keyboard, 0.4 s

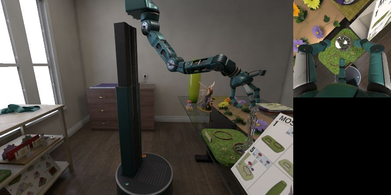R 490 195 639, 29 90 -33, -95 23 -22, 69, tips 0 -43 152, 37 21 152, -37 21 152. Base. Camera 458, -1 24 97, 100 2 0

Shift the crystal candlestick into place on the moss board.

> a7 r21 w84 k6 q5 l3
